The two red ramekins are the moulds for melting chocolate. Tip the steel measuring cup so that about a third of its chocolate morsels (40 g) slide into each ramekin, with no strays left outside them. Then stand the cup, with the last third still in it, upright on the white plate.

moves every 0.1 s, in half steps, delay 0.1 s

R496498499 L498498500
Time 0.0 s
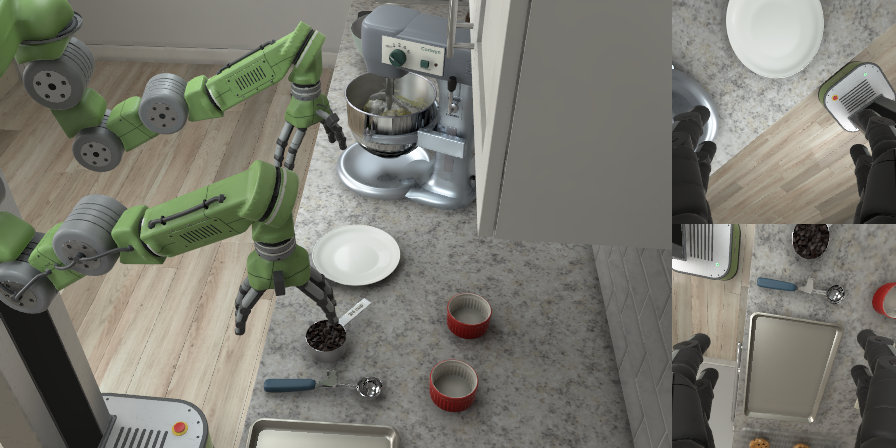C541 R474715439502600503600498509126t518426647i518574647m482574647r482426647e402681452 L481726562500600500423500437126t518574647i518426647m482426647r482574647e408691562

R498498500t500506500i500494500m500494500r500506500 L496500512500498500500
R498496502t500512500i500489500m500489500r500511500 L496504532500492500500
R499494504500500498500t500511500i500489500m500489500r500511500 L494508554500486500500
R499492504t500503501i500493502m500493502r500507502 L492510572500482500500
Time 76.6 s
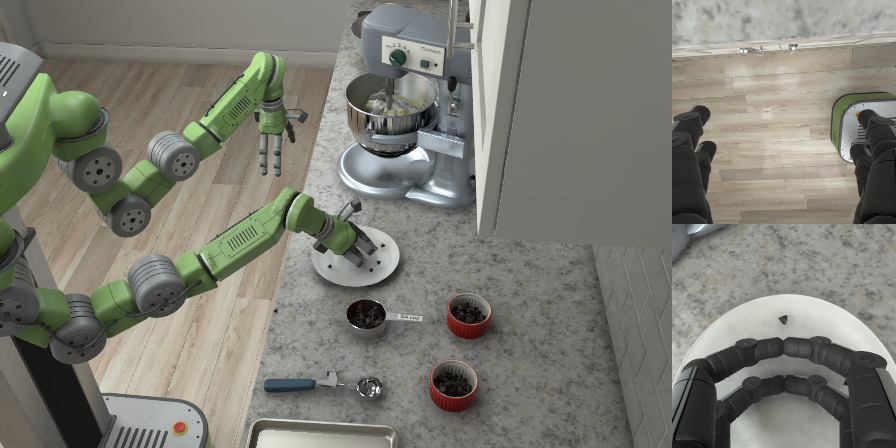C541 R510781545560574530545500411000t519494633i518506633m482506633r482494633e405752492 L455779637503600501478502402126t518574647i518426647m482426647r482574647e398745591

Ri500498498m500498498r500502498
Rt500501498m500499498r500501498
Rt500502498i500497497m500498498r500502498
Rt500502498r500503498
hold
R494494497t500501498i500498498r500502498
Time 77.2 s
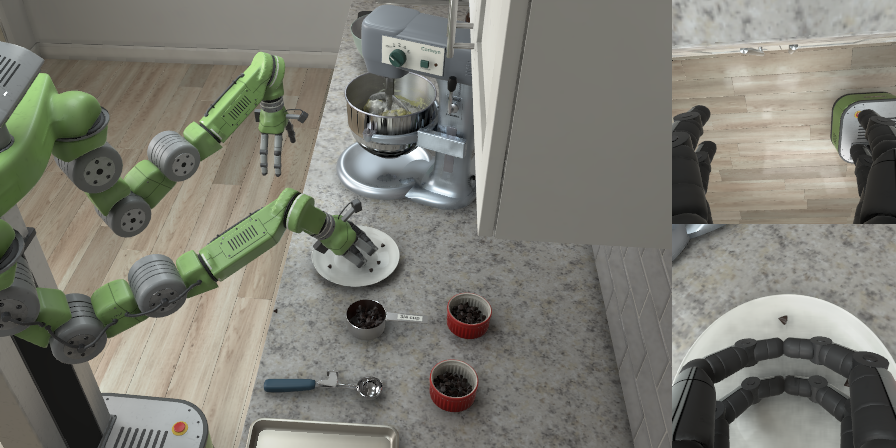C541 R510782545560575530545500411000t519494632i518506631m482506631r482494631e405752492 L455779637503600501478502402126t518574647i518426647m482426647r482574647e398745591

R491478495497500504500t500497499i500503499m500503499r500497499
R485466492495500509500t500490500i500509499m500510499r500490499
R477462489492500517500t500488501i500512500m500512500r500488500
R470470484491500523500t500491499e515454506
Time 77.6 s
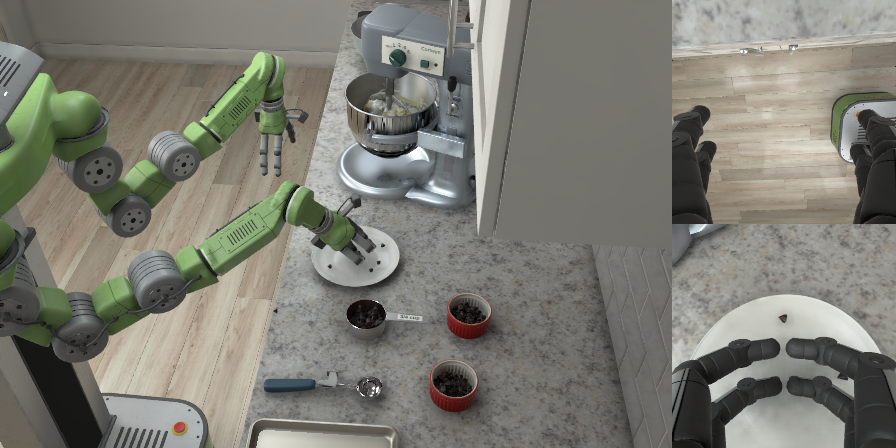C541 R507777544555579527545500411013t519485631i518514630m482514630r482486630e406747493 L455779637503600501478502402126t518574647i518426647m482426647r482574647e398745591

R464476481488500527500t500497499i500505500e517454506
R463488479486500528500r500499500e519462509
R465492479486500528500i500499500m500499500e521466509
R465500479486500526500i500499500m500499500e523474509
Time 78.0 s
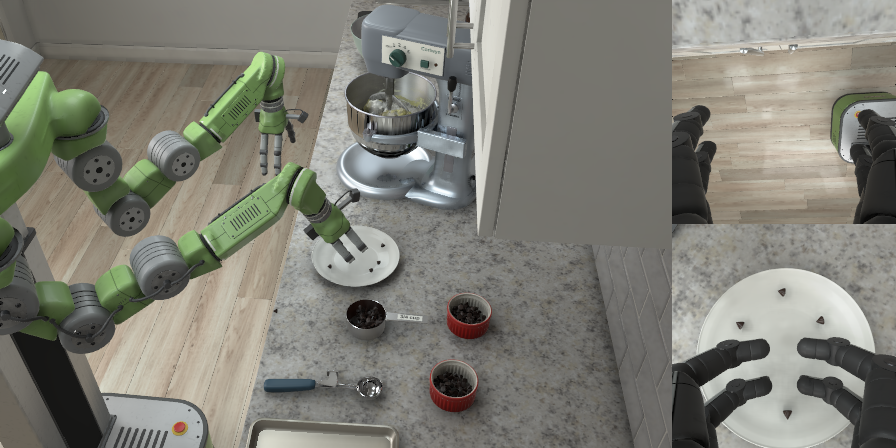C541 R500774540539590520545500411021t519482630i518518631m482519631r482481631e409739494 L455779637503600501478502402126t518574647i518426647m482426647r482574647e398745591

R468500481488500525500e519478509
R472504484489500521500e517484508
R480504487492500515500e515488506
R485506492494500511500e510492503
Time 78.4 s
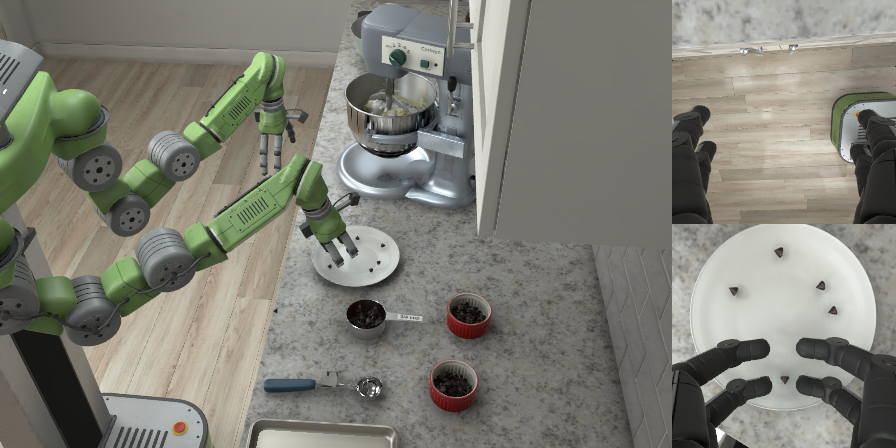C541 R494775537526596513545500411020t519482630i518518631m482518631r482482631e412737495 L455779637503600501478502402126t518574647i518426647m482426647r482574647e398745591

R491502495
hold
hold
R496516497
R494534497
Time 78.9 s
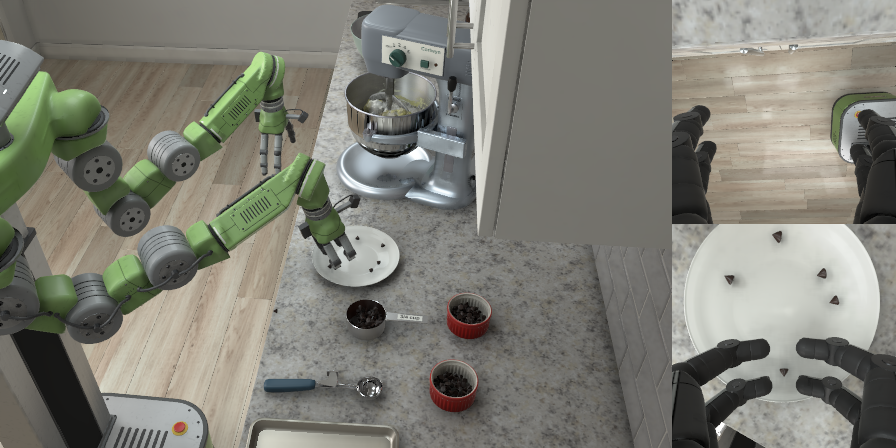C541 R493776536523597511545500411020t519482630i518518631m482518631r482482631e412737495 L455779637503600501478502402126t518574647i518426647m482426647r482574647e398745591

R495540495
R496530497
R496518497
R496510497
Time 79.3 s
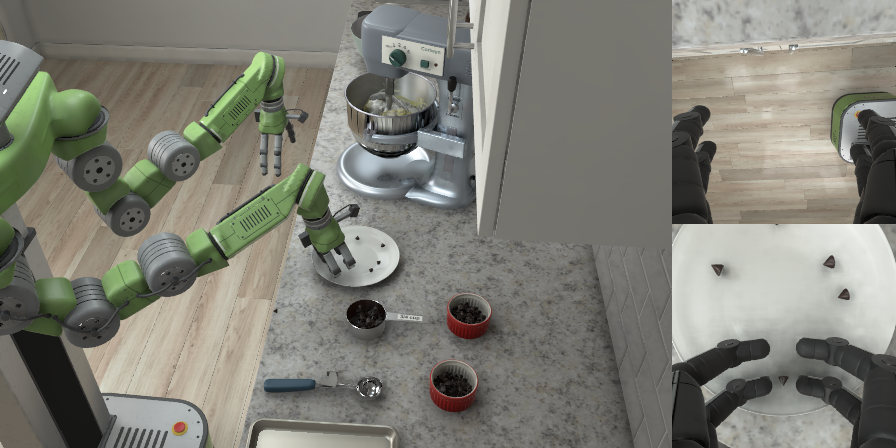C541 R493783536523597511545500411020t519482630i518518631m482518631r482482630e411741495 L455779637503600501478502402126t518574647i518426647m482426647r482574647e398745591

hold
hold
Rm500501501r500500501
hold
Rt500503500i500497500m500498501r500502501
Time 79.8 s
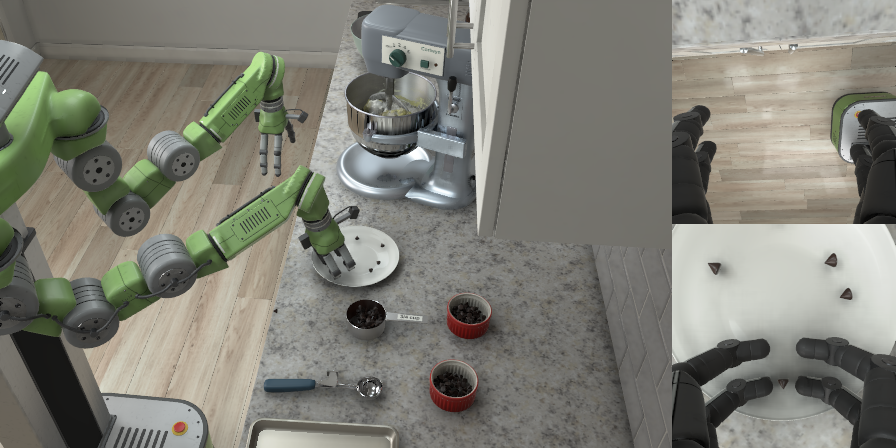C541 R493783536523597511545500411020t519482630i518517631m482517630r482482630e411741495 L455779637503600501478502402126t518574647i518426647m482426647r482574647e398745591

Rt500505500i500495500m500496501r500504501
Ri500495500m500496500r500504500
Rt500504500i500495500m500495500r500504500
Rt500503500i500495500m500496500r500504500
Rt500503500i500495500m500496501r500504501
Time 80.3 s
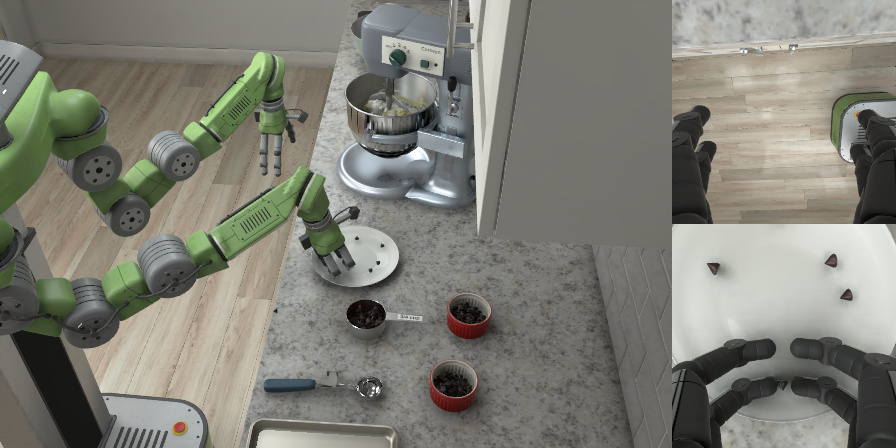C541 R493784536523597511545500411008t519488630i518512631m482512630r482487630e411741495 L455779637503600501478502402126t518574647i518426647m482426647r482574647e398745591

Rt500503500i500495500m500496501r500504501
Rt500504500i500495500m500496501r500505500
Rt500504500i500495500m500495500r500506500
Rt500504500i500495500m500494500r500506499
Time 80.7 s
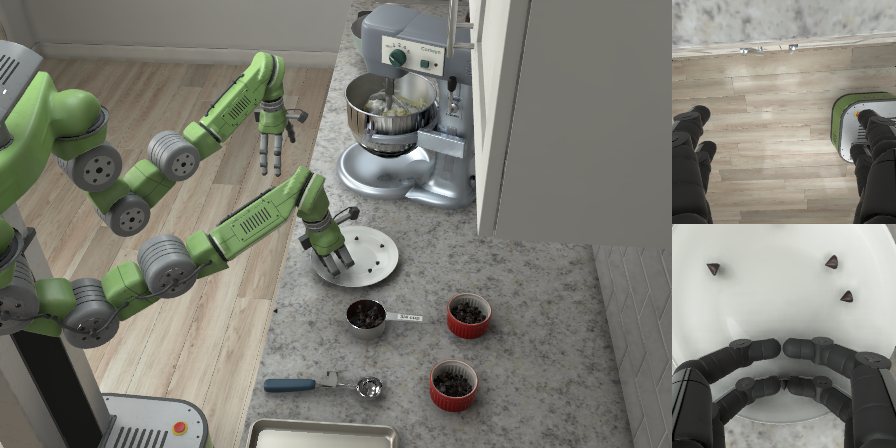C541 R493784536523597511545500411000t519492631i518506631m482510631r482489632e411741495 L455779637503600501478502402126t518574647i518426647m482426647r482574647e398745591

Rt500504500i500494500m500499500r500501499
Rt500505499i500495499m500499499
Rt500506499
Rt500507498
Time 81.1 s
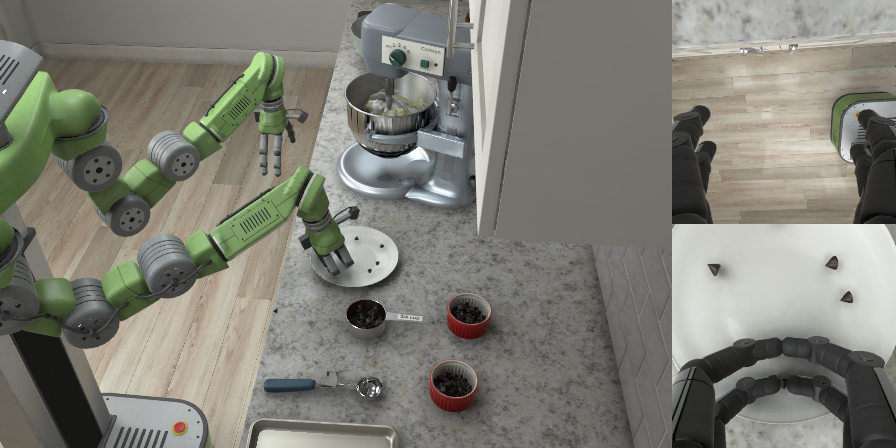C541 R493784536523597511545500411000t519493632i518505633m482509631r482489632e411741495 L455779637503600501478502402126t518574647i518426647m482426647r482574647e398745591

Rt500503497i500494496m500497498r500503498
Rm500496499r500504498
Ri500493496
hold
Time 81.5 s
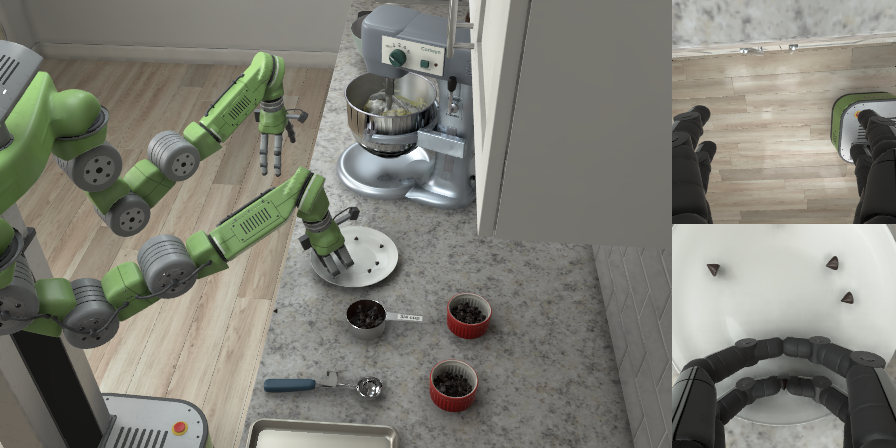C541 R493784536523597511545500411000t519493632i518505633m482509631r482489631e411741495 L455779637503600501478502402126t518574647i518426647m482426647r482574647e398745591

hold
hold
hold
R498496500
R498488498
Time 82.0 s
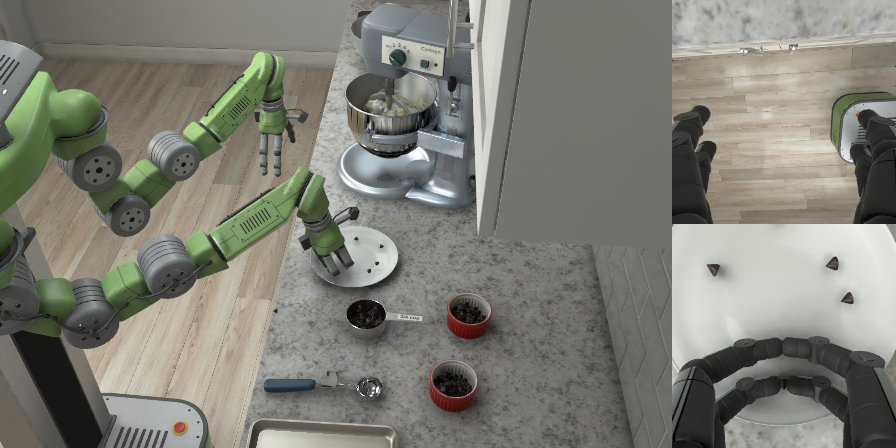C541 R493784536523597511545500411000t519493632i518505633m482509631r482489631e411741495 L455779637503600501478502402126t518574647i518426647m482426647r482574647e398745591

R499476494502500498500
R502462486503502496500
R508450471503504490500
R515444452504506484500
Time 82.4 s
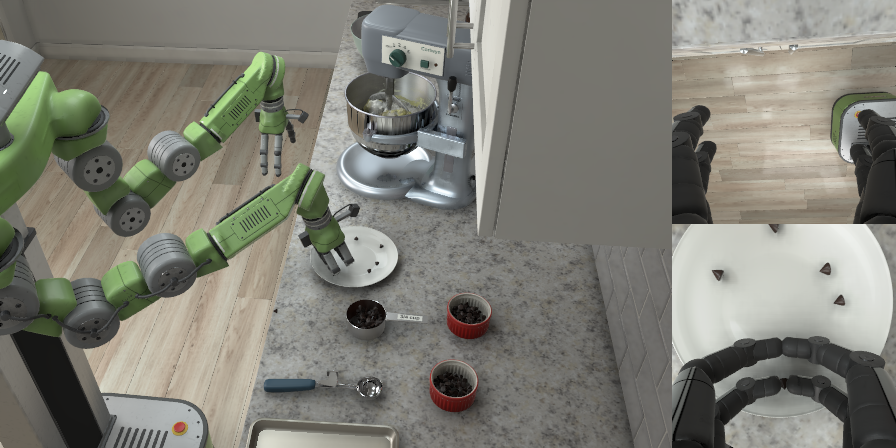C541 R494779534524596512544500410000t519493632i518505633m482509632r482489631e411739493 L455779637503600501478502402126t518574647i518426647m482426647r482574647e398745591

R524450431507508481500
R530458415509508477500
R535470408512510473500
R536482404512510471500
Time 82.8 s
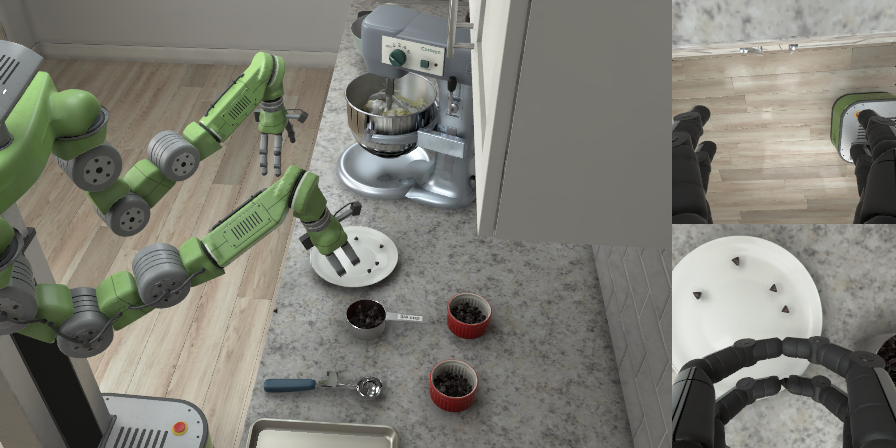C541 R500769520539591516539499408000t519493632i518505633m482509632r482489631e408744484 L455779637503600501478502402126t518574647i518426647m482426647r482574647e398745591

R536494404510510471500
R536504406510510473500
R530516417510510475500
R524524433507508479500
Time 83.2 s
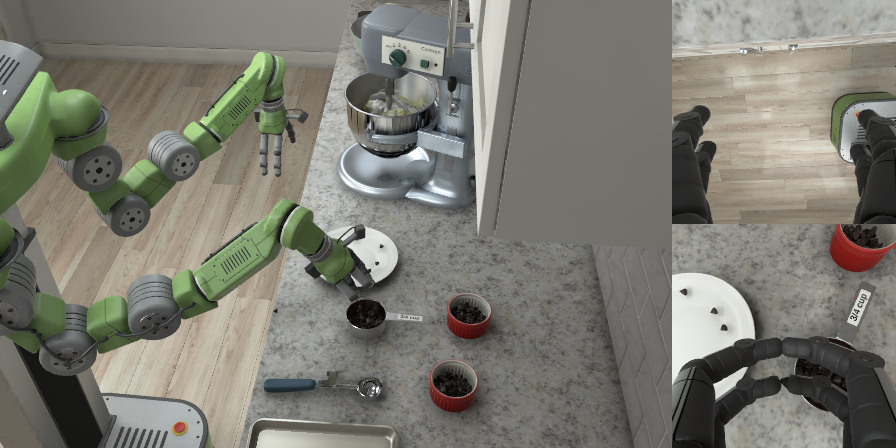C541 R508768501557580519533500405000t519493632i518505633m482509632r482489631e405755474 L455779637503600501478502402126t518574647i518426647m482426647r482574647e398745591

R514528458504506486500
R507526477
R501516492
R498506498500500498500
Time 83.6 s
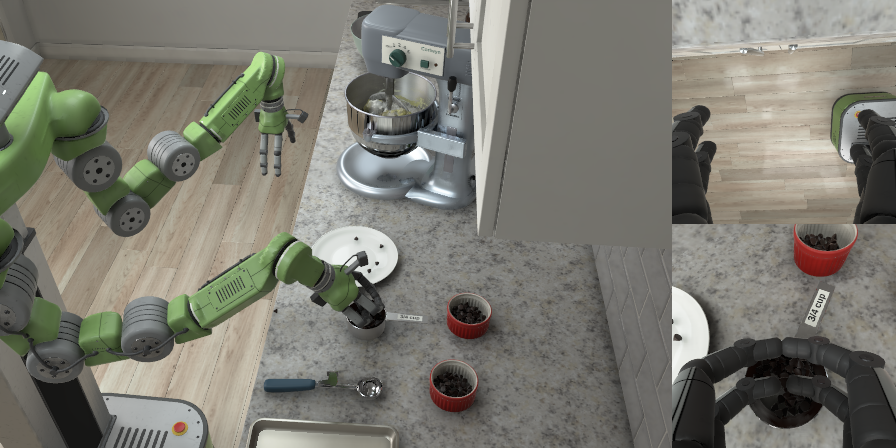C541 R512774494563575519529500404000t519493632i518505633m482509632r482489631e403760471 L455779637503600501478502402126t518574647i518426647m482426647r482574647e398745591

hold
hold
hold
hold
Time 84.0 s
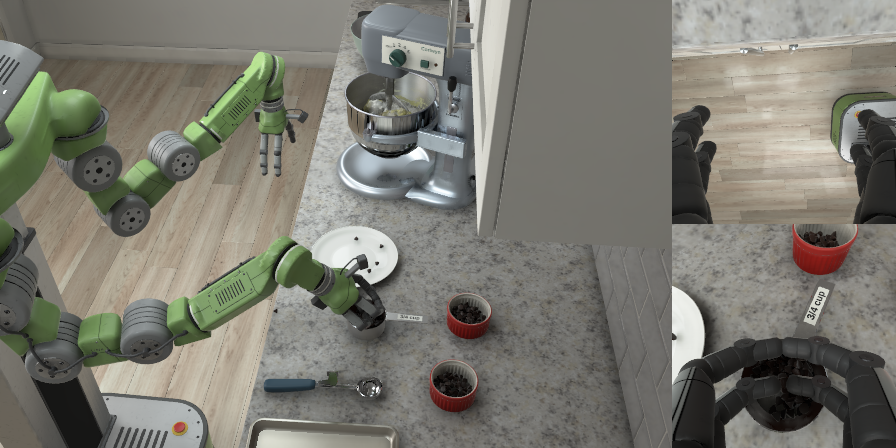C541 R512774494564574519529500404000t519493632i518505633m482509632r482489631e403761471 L455779637503600501478502402126t518574647i518426647m482426647r482574647e398745591

Rt500501498i500497497m500499498r500502499
Rt500495499i500505498m500504499r500497499
Rt500490499i500512498m500508499r500494499
Rt500490499i500512499m500507499r500493499
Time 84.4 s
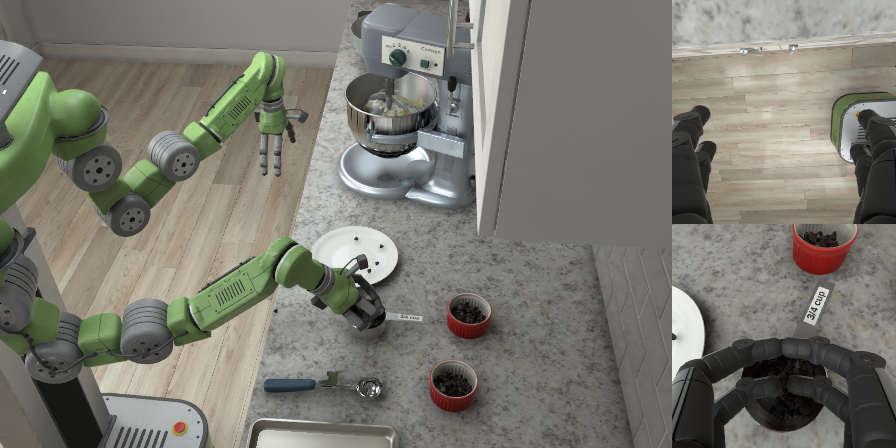C541 R512774494564574519529500404001t519490631i518507631m482512631r482488631e403761471 L455779637503600501478502402126t518574647i518426647m482426647r482574647e398745591

Rt500494500r500495500
Rt500498500
hold
hold
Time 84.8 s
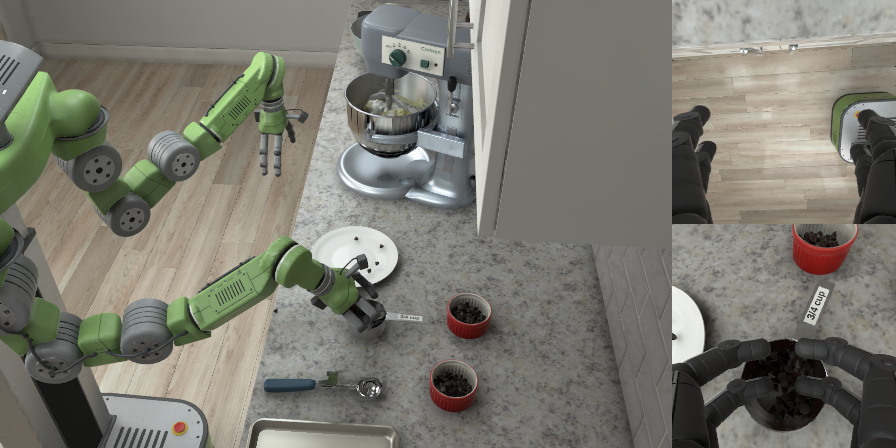C541 R512774494564574519529500404019t519482631i518517630m482518630r482482630e403761471 L455779637503600501478502402126t518574647i518426647m482426647r482574647e398745591

hold
R501484510500502502500e515496508 Le502498500
R504472527499504504500
R511470554499506508500
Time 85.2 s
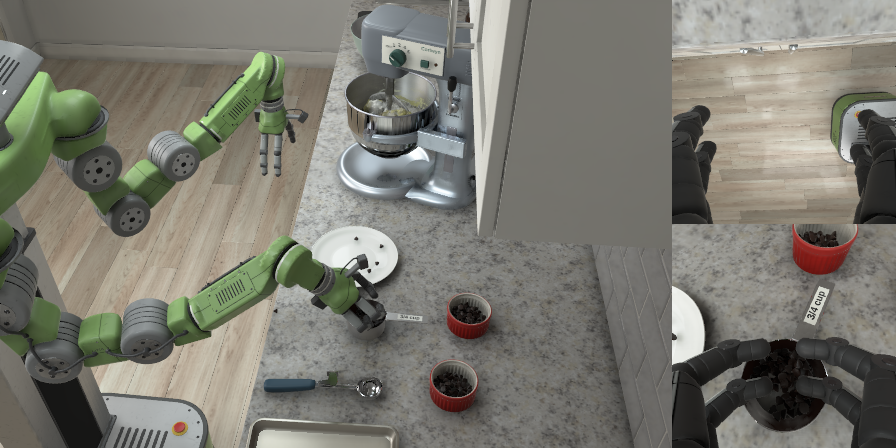C541 R512772495563575519529500404020t519482631i518518631m482518630r482482630e405759473 L455778637503600501478502402126t518574647i518426647m482426647r482574647e398745591

R514480575498508512500
R516492589498510514500
R519500596496510516500
R519508596496510516500
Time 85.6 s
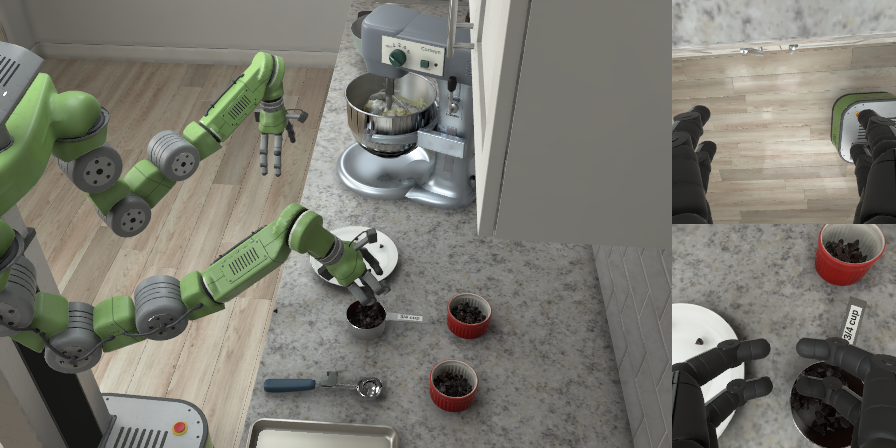C541 R515770511558581514523501403020t519482631i518518631m482518630r482482630e412747483 L455779637503600501478502402126t518574647i518426647m482426647r482574647e398745591

R519510594498510514500
R516514585498510512500
R514514575499508510500e535432551
R508512556499506508500e528448542
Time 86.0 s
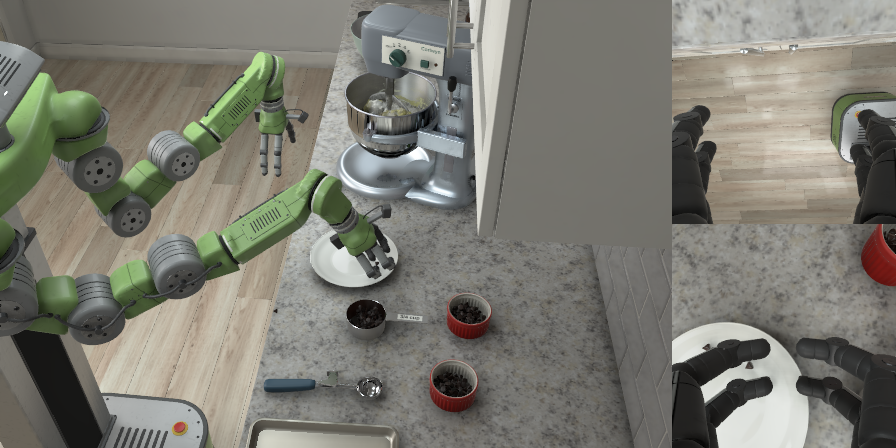C541 R519773529549587508516500401020t519482631i518518631m482518630r482482630e419732495 L455779637503600501478502402126t518574647i518426647m482426647r482574647e398744591

R505510537499504506500e520456529
R501506518e510472516
Re505488505
hold
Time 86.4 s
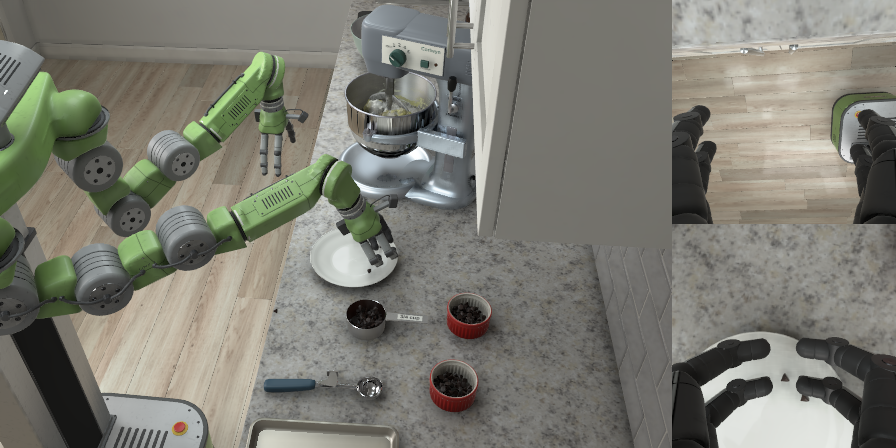C541 R521775537546588506513500401020t519482631i518518631m482518630r482482630e422726499 L455779637503600501478502402126t518574647i518426647m482426647r482574647e397744591

hold
hold
hold
R494498497
R493498495
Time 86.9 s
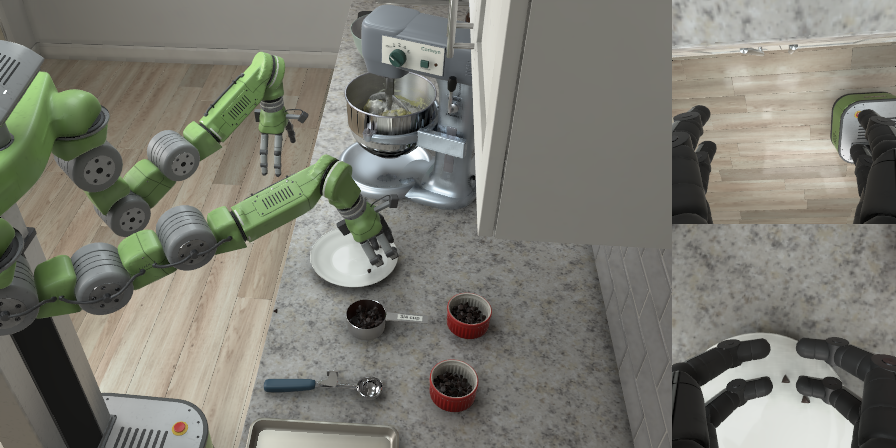C541 R521775537546588506513500401020t519482631i518518631m482518630r482482630e422727499 L455779637503600501478502402126t518574647i518426647m482426647r482574647e397744591

hold
hold
hold
R494516497
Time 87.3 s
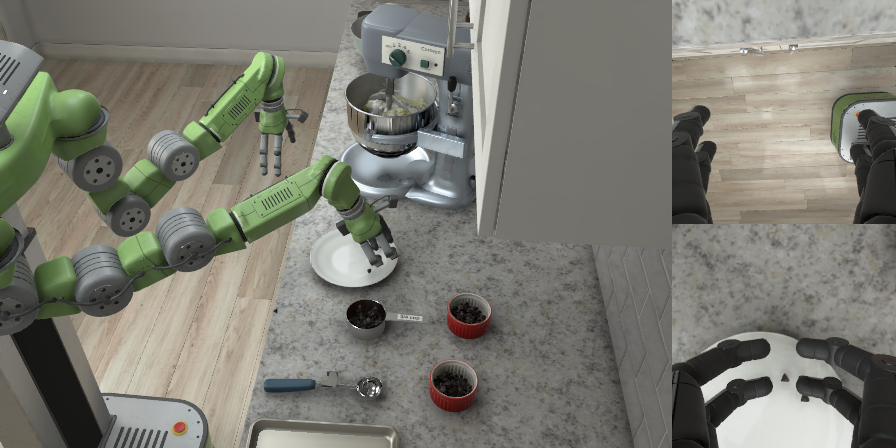C541 R521775536546588506513500401020t519482631i518518631m482518630r482482630e422728499 L455779637503600501478502402126t518574647i518426647m482426647r482574647e397744591

R492534497
R493538495
R494526497
R494516497
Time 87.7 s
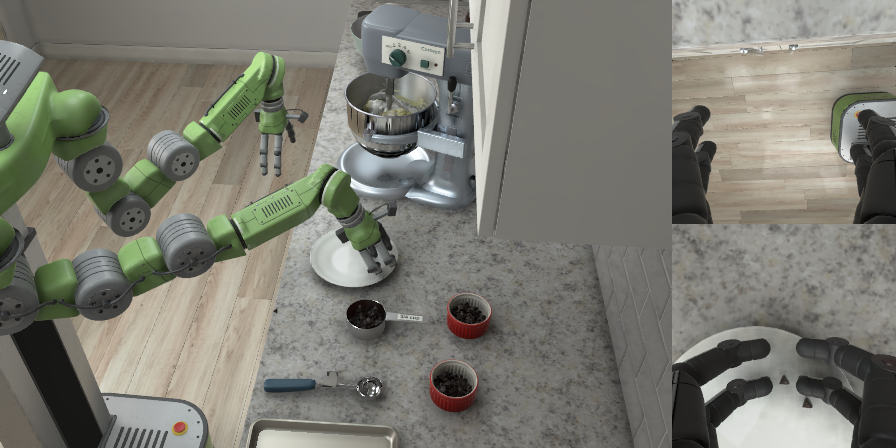C541 R520781536546588506513500401020t519482631i518518631m482518630r482482630e421732499 L455779637503600501478502402126t518574647i518426647m482426647r482574647e397744591

R494512497
hold
hold
hold
Rt500504500i500497500m500498500r500502500
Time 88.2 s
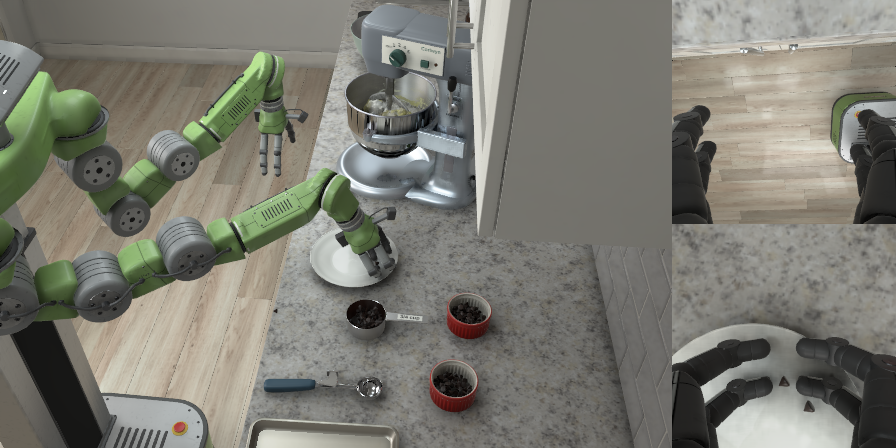C541 R520783536546588506513500401020t519482631i518518631m482518630r482482630e421733499 L455779637503600501478502402126t518574647i518426647m482426647r482574647e397744591

Rt500506500i500495500m500496500r500505500
Rt500506500i500495500
Rt500504500i500495500m500496500r500505500
Rt500503500i500495500m500496501r500505500
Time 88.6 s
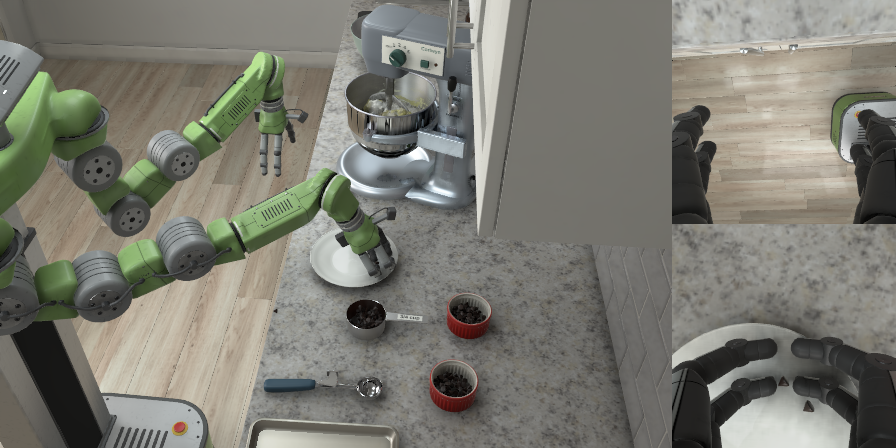C541 R520783536546588506513500401008t519489631i518512631m482514630r482487630e421733499 L455779637503600501478502402126t518574647i518426647m482426647r482574647e398744591

Rt500503500i500495500m500496501r500505500
Rt500503500i500495500m500496500r500505500
Rt500504500i500495500m500495500r500505500
Rt500504500i500495500m500494500r500505500
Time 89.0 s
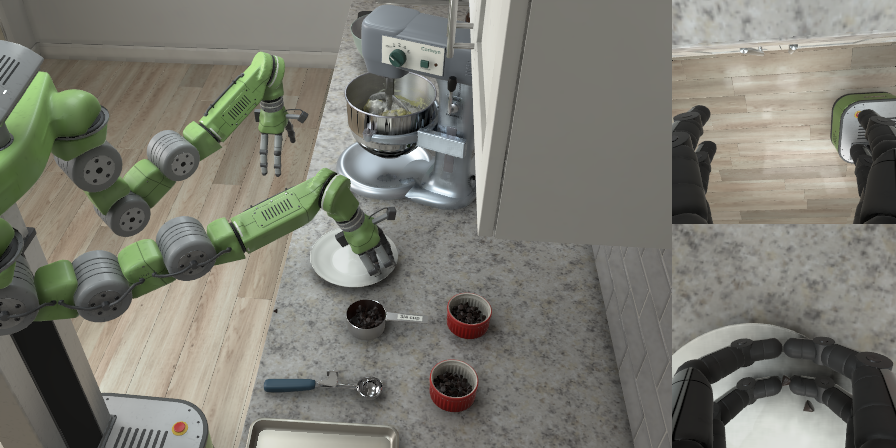C541 R520783536546588506513500401000t519492631i518507631m482511631r482491631e421733498 L455779637503600501478502402126t518574647i518426647m482426647r482574647e398744591

Rt500504500i500495500r500506500
Rt500505499i500494499m500499499r500501499
Rt500506498
Rt500502498i500497498m500497498r500503498
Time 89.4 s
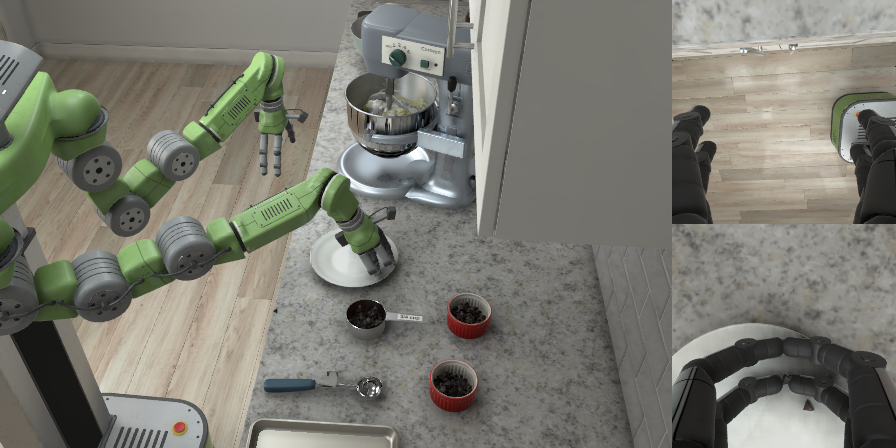C541 R520783536546588506513500401000t519494632i518506633m482511632r482490632e421733498 L455779637503600501478502402126t518574647i518426647m482426647r482574647e398744591

Ri500496496m500495498r500505498
hold
Ri500496497
hold
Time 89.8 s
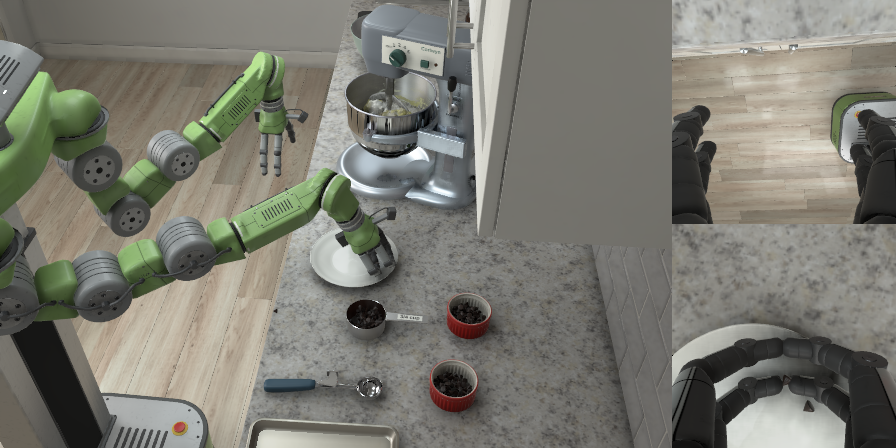C541 R520783536546588506513500401000t519494632i518506632m482511631r482491631e421733498 L455779637503600501478502402126t518574647i518426647m482426647r482574647e398744591

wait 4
R496496497
R497490495
R495476493
R494462487500500498500
R490450470501500494500
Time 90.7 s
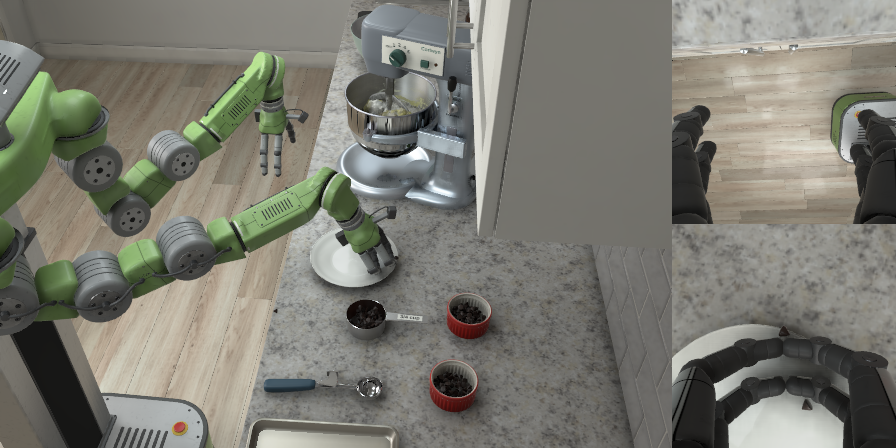C541 R520780536546588506513500401000t519494632i518506632m482508630r482494630e421732498 L455779637503600501478502402126t518574647i518426647m482426647r482574647e397744591

R487448450501500492500
R482452429501500490500
R480460416502498486500
R477472404502498486500
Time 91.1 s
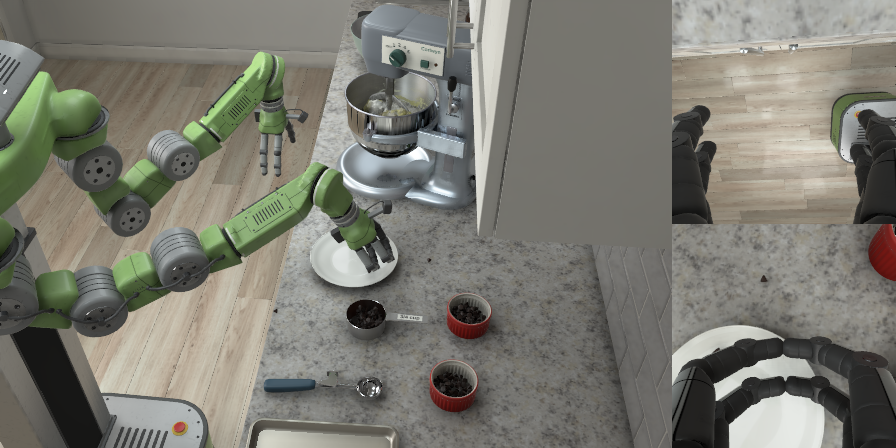C541 R518770525552585507514500401000t519494632i518506631m482508630r482494630e416741490 L455779637503600501478502402126t518574647i518426647m482426647r482574647e397744591

R478482402502498486500
R478494400502498484500
R478508402502498484500
R480520414502498488500i500497498
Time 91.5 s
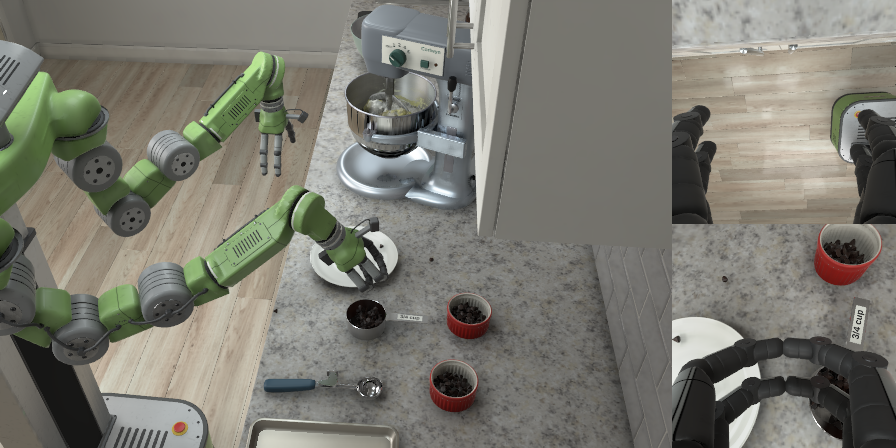C541 R514767505561579510515500401000t519494632i518506631m482508630r482494630e408754479 L455779637503600501478502402126t518574647i518426647m482426647r482574647e398744591

R485526433501500490500
R490530458499500494500t500502498
R493528479i500497498
R497514492500500498500
